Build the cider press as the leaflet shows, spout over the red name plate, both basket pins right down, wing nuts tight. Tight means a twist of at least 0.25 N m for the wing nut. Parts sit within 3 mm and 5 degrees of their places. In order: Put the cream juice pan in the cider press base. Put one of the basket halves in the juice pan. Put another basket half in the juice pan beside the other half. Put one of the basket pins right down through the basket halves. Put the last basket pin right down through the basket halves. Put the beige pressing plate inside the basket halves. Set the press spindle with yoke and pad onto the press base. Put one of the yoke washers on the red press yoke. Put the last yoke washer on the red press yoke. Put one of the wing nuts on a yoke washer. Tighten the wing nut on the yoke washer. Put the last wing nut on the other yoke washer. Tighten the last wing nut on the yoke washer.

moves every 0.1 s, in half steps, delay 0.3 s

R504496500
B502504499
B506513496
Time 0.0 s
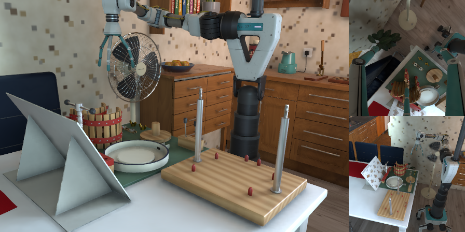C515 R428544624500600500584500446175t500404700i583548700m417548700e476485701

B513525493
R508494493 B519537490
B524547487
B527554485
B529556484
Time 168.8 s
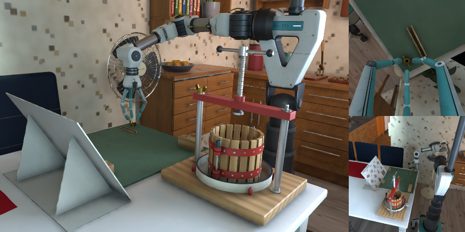C515 R453601606500600500402500522035t500476700i520512700m480512699e511494665

R504530498
R503542499
R503540499501500503500
R504526500
hold
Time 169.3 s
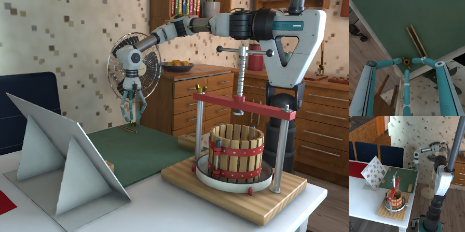C515 R452605606501600500402500522035t500476700i520512700m480512699e510494664

hold
R503498499t500503500i498498500m502499500
Rt500506500i496497500m504497500
Ri496497500
Rt500506500i495498500m504497500
Rt500506500i495498500m504498500
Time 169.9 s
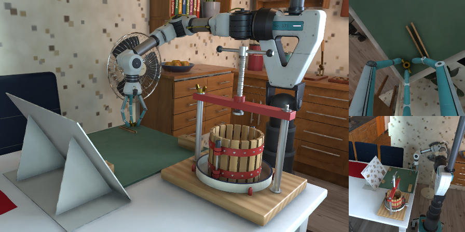C515 R453609606499600500403499522034t500477700i520512700m480512699e508494662

Rt500506500i496498500m504498500
Rt500506500i496497500m504498500
Rt500500499i500499500m501500500
Rt500505498i494496498m505497498
Rt500509496i489493495m511493495
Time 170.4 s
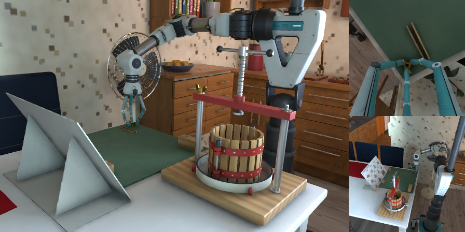C515 R452609606499600500402499522018t500486700i514509700m486508699e508494662

R503494499t500512496i485492494m514491494
R503486499
R503476499m514492495
R504470500
R504470500
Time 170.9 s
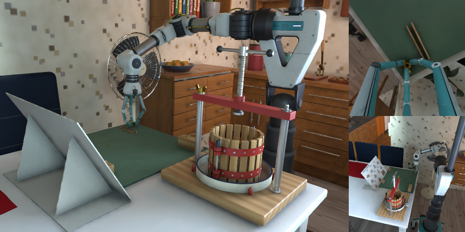C515 R452609606499600500402499522015t500488699i512507699m487508699e508494662

R502478501
hold
hold
R503496499
hold
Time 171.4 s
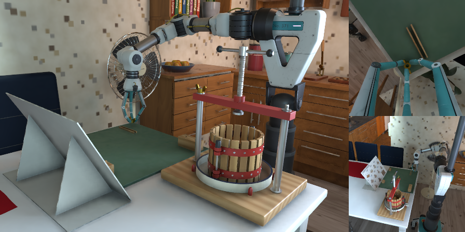C515 R453605606499600500402499522015t500488699i512507699m487508699e510494664

hold
R511474493500494500500e508508507
R521450484500488500500
R537414468500478500500
R553392454500470500500
R575384437500464500500i486494495
R593390421498460499500e509496508
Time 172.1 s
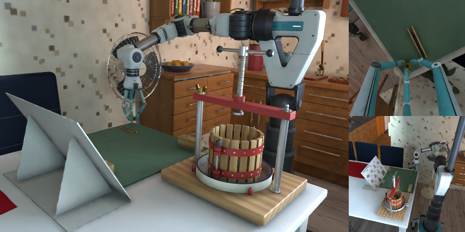C515 R454601605499600500402499519015t500488699i512507699m487508699e511494665

R608406410499460497500e492502493
R618422401501460498500e478506483
R624434398501462498500e464504470
R627442397500462500500e454502460
R627444397498462499500e442502444
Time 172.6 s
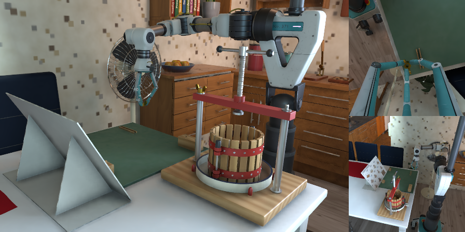C515 R469579591499600499400499494015t500489699i512508699m486508699e514493667

R627444397498462499500
R628444395499462497500
R627444397501462498500
R628444395501462498500
R628446395498462499500
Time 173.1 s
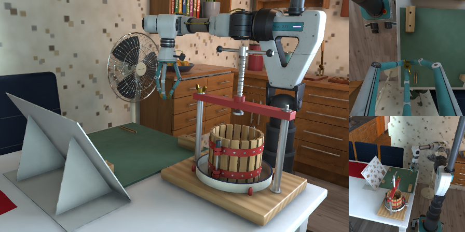C515 R496566568499600499406498465015t500489699i512508699m486508699e503494657

R628448395498462499500e422474316
R630450396498462499500
R629454394500462500500t500509497m515493494
R632458393500462500500
R632462393498462499500e507464281
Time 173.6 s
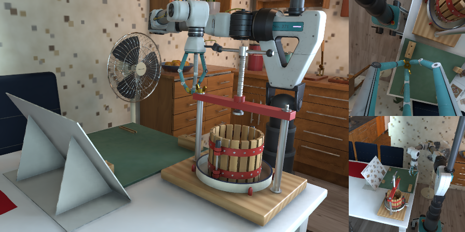C515 R522555545499600499420498440015t500489699i512508699m486508699e481491623

R633466391498462499500e530462292
R633468391498462499500e548464305
R631472390498462499500e567470317
R631474390498460499500e578474333
R629474389498460499500e591476347
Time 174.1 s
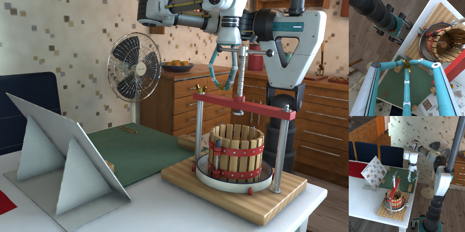C515 R549546522499600499440498420015t500489699i512508699m487508699e478481572

R626476387497460501500
R618478381497462501500
R597482369497460501500
R568484355498460499500
R525490346498460499500
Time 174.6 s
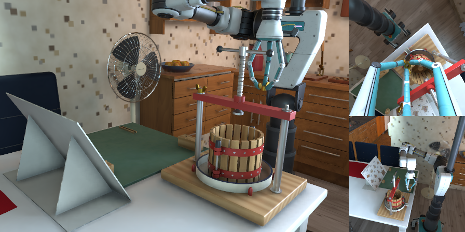C515 R577540497499600499466498406015t500489699i512508699m487508699e497475533

R484496346497460501500
R443498365496464500500
R424500390496468500500
R429504423497476501500
R449508453496484502500
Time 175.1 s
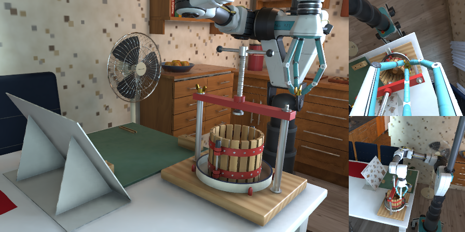C515 R589538466499600499495499400015t500489699i512508699m487508699e515475515

R476506477
R492502491t499508498m516493494
hold
hold
hold
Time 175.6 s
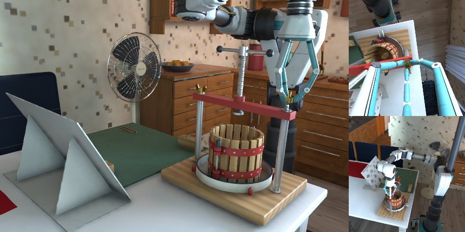C515 R576539449500600497512497401015t500489699i512508699m486508699e515478514

hold
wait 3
R505500503
hold
hold
hold
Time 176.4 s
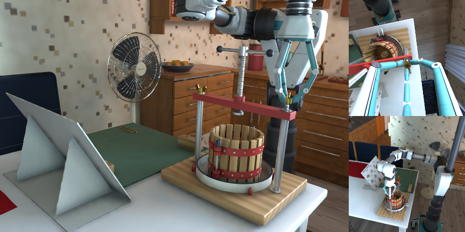C515 R575539449499600496512497401015t500489699i512508699m487508699e514477514

hold
R503502502500498500500
R503508502502498501500
R503512502
R503512502
R504512500
R503512502
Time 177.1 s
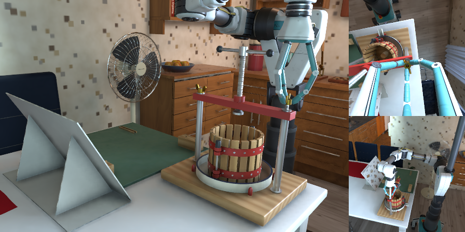C515 R576540449499600497513497401015t500489699i512508699m487508699e514478514

hold
hold
R504498500
hold
hold
hold
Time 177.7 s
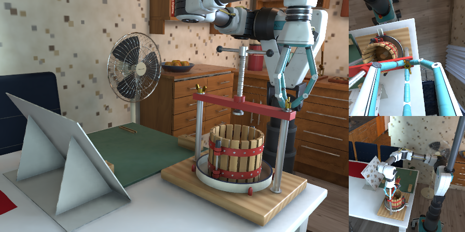C515 R576542449499600497513497401015t500489699i512508699m487509699e514479514

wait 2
R504498500500534500500
R506498501500572500500
R507498499500606500500t499507498i485494495m516491494
R507498499500620500500
R505498498500622500500
R505500498500612500500t500505498i489495496m512492495
R504500500500578500500t500502500i496498499m504497499
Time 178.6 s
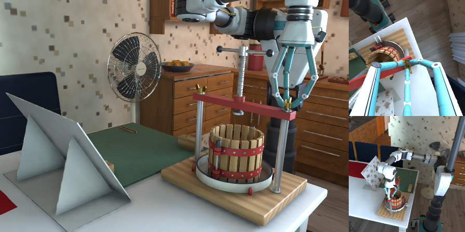C515 R576542449498600498480497402015t500489699i512508699m487509699e515478514

Rt500499500i501500500m499500500
Rt500498500i501501500m499501500
Rt500498500i501501500m498500500
Rt500497500i501501500m498500500
R503498499t500493500i503502500m495501500
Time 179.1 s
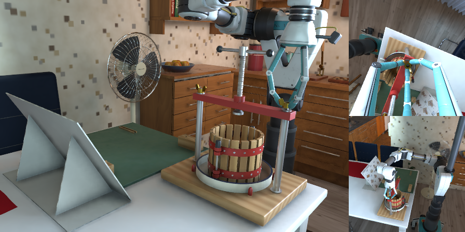C515 R576542449497600500421498438017t500489699i514508700m487510699e517477513

hold
Ri501501500m498500500
Rm501499500
Ri500499500
Rm501499500
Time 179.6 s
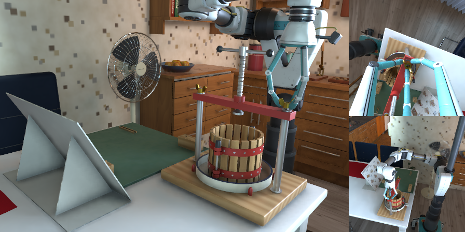C515 R576543449497600500421498439028t500481699i517510700m482511699e517477513

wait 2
R493494496501490498500t500494500i505503500m495502500
R485490489501476494500t500497500i502502500m498501500
R486488485501458494500t500492500i506504500m493504500
R494488483500442496500t500498500i502501500m498501500
R513492477500432500500t500493500i506504500m494504500
R529494468499432502500t500492500i508504499m492504500
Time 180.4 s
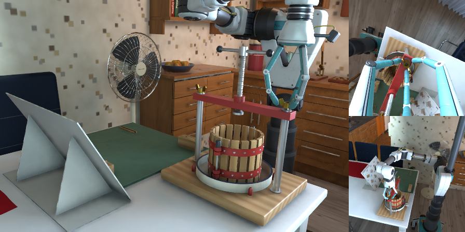C515 R575542448499600500426499432035t500476699i521512700m480512699e516478513

R530498455499450502500m493504500
R516500443500470500500i504502500
R488500445500486500500
R464500459500492500500t500502500
R447500488499492502500
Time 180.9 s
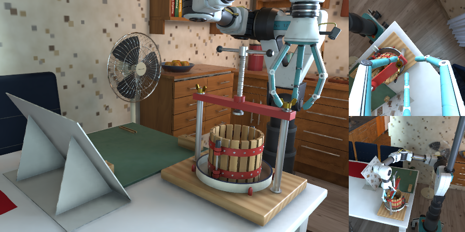C515 R577541441500600500462500408057t500464700i530517699m470517700e520478510

R445500517497492501500t500505500
R459500544497492501500t500505499
R483500559499492502500t500505499
R519498559500492500500
R550498546502492501500t500497501
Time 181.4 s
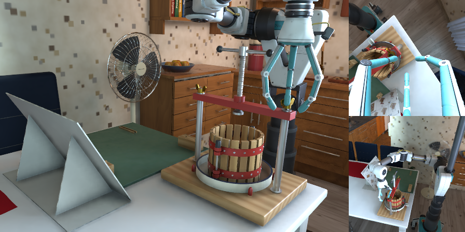C515 R570541437501600500469500405058t500464700i530517700m470517700e521479510

R566498517502492501500t500495501
R568500486502492501500t500494501
R548500456500492500500t500494501
R523500439500492500500
R487500442500494500500t500499500
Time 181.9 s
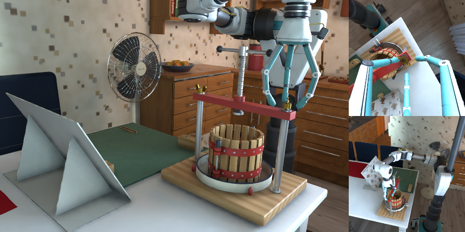C515 R575541445500600500474500403055t500468699i530517700m470517700e516479513

R463500456500494500500t500502500
R445500487498492499500t500504499
R443498516497492501500t500506499
R458498545497492501500t500506499
R482500561499492502500t500504500
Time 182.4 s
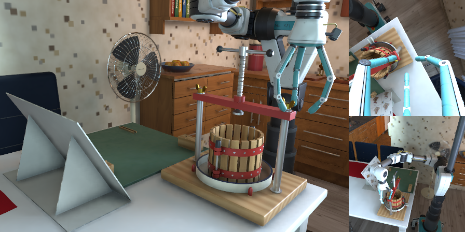C515 R576541435500600501480501402061t500459700i530517700m470517700e525479507

R518500561500492500500
R550500546502492501500
R566498514502492501500t500495501
R567498483502492501500t500495501
R548500456500492500500t500495500
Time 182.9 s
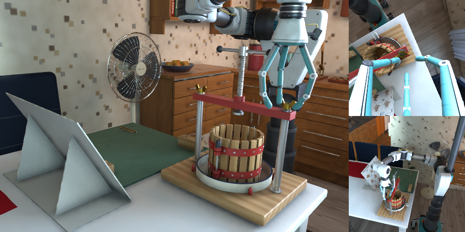C515 R571541444500600499485499401054t500469699i530517700m470517700e516479513

R524500442500492500500
R489500443500492500500
R462500458500492500500
R445498487498494499500t500505500
R443498516498494499500t500506500
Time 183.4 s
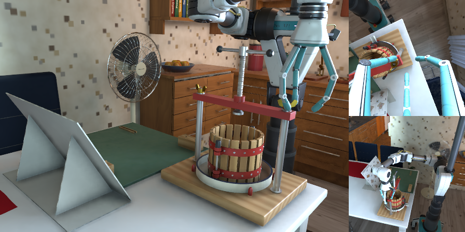C515 R580541438500600500492500400061t500460700i530517700m470517700e524479508

R459498544497492501500t500506500
R482500561499492502500t500504499
R518500561500490500500
R549500548500492500500t500496500
R565500516502492501500t500494501
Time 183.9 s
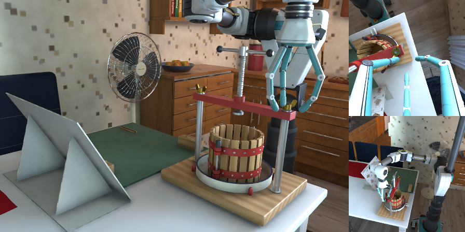C515 R571541438500600500497500400055t500469699i530517700m470517700e520480510

R566500485502492501500t500494501
R551500455502492501500t500495501
R525500440500492500500
R489498443500492500500
R462498458498492499500t500504500
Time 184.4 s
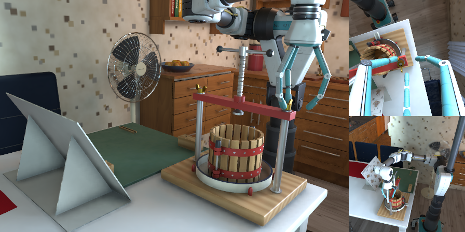C515 R579542444500600500503500400058t500463700i530517700m470517700e520479510

R445500487498494499500t500506500
R442500518498494499500t500506499
R457500544499492502500t500506499
R480500560499492502500
R519500559499490502500
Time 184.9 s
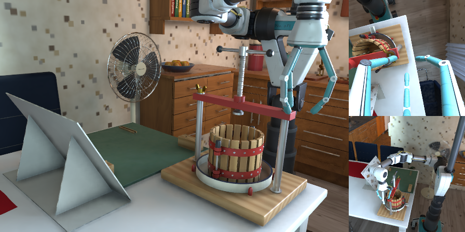C515 R576542435501600500509500400059t500462700i530517700m470517700e525480507

R547498547500492500500t500495501
R555498520502492501500t500494501
R550498501502494501500t500498501i498499500m502499500
R531500497502490501500t500505499i494497499m505497499
R513500505500484500500t500515497i485491496m515491496
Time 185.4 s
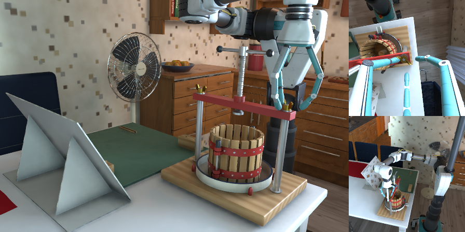C515 R575542445500600499515499401055t500468699i530517700m470517700e517480512

R500500512501478498500t500527492i470483489m530483489
R498498512499476497500t500530490i468482487m532482487
R497498510500480500500t500533488i470483485m530483485
R498496503t500519494i489495496m511495496
R498496499500502500500t500491505i517514509m483514509
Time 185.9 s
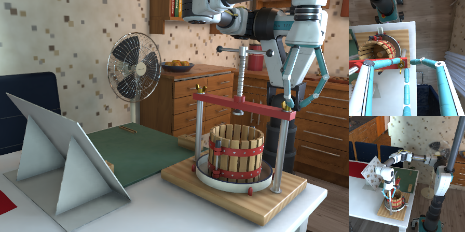C515 R579542447500600500526500403015t500477697i508505693m492505693e520480510

R499496497500514500500t500487507i518514509
R499496497500530500500t500486506
R499500497499538502500t500496502i506504502m487508505
R498502496499532502500t500502499m488508505
Ri499500500m488508505
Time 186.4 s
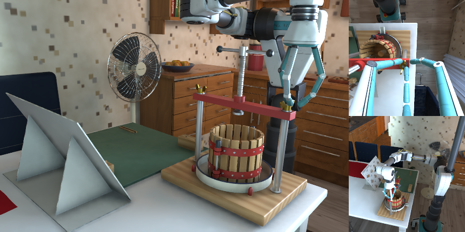C515 R579542448500600500528500404026t500476700i518510699m488506695e518480511

Rm495504502
Rm502499499
Rm504497499
R502498501500504500500
R503498499500516500500
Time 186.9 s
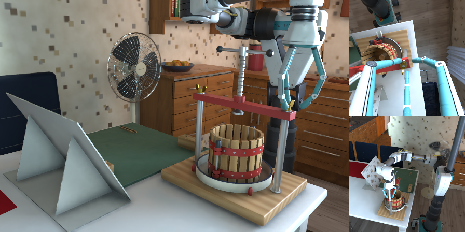C515 R578542447500600500512500401038t500476700i520512699m476515701e518480511

R501498498500532500500
R501498498500544500500
R500498496500548500500
R500498496500548500500
R499498497500548500500
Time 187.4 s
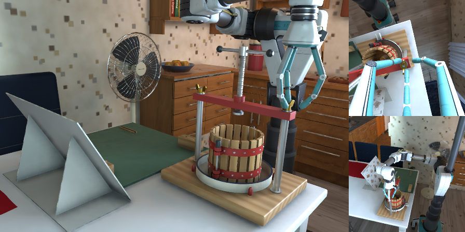C515 R578542447500600500500500400035t500476700i520512699m479512700e518480512

R499498497500548500500
R499498497500548500500t500502499m498497499
R501498498500542500500
R501498498500534500500t500503499m495495500e499494502
R502498501500528500500t500504499
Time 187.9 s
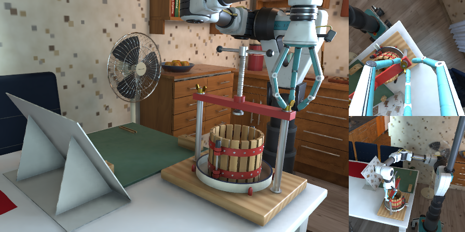C515 R577542446500600500465500406035t500475700i520512699m483515700e518480512

R502498501500526500500t500503499i499499500m497495500
R502498501499526502500t500507498i493496498m504493498
R503498499499526502500t500511497i487493496m509489497
R503498499500524500500t500513496i487492495m510488496
R504498498500524500500t500511497i493496498m506489497
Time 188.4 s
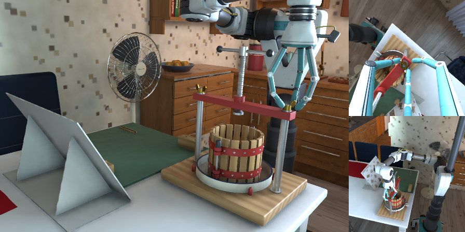C515 R577542446500600500444501417034t500474700i520511699m484515699e518479512

R502498497500526500500t500508498i502501501m497494500
R502498497498526499500t500505499i506504503m492497502
R502498497498526499500t500504500i507504503m490498503
R502498497498526499500t500503500i506504502m489499503
R502498497500526500500i505503501m488499503
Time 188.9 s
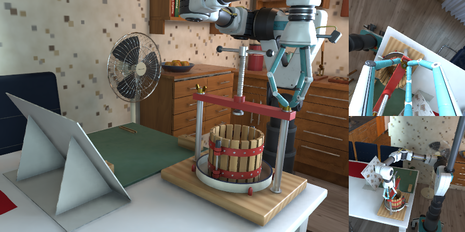C515 R576542446500600501430500429018t500476699i509505696m495511695e518478512

R502498497499526502500t500503499
R502498497499522502500i503501500m487500503
R502498497499516502500t500503499
R504498498500512500500m486500503
R504498498498510499500
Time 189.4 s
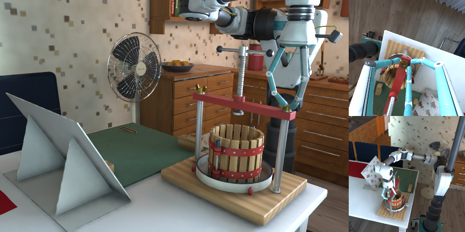C515 R576542446500600500418500442026t500474700i517510699m495511696e518478512

R504498498498510499500t500503499i501501500
R504498498498512499500i501501501
R504500498500512500500
R504500498500512500500t500507499i496498500m489497503
R504498498498510499500t500508498i494497498m491496502
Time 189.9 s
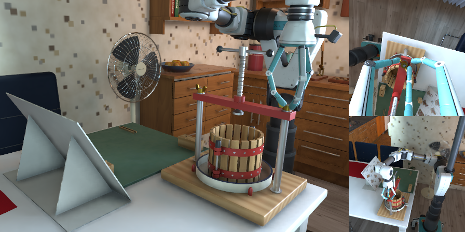C515 R576542446500600500414500448028t500473700i519511699m495512695e517478512

R504498498498510499500m490496502
R503498495498510499500t500506499i499500500m488497503
R503498495498512499500t500505499i502501501m486497504
R503498495498512499500t500504499i503502501m486498504
R503498495498512499500i503501500m485498503
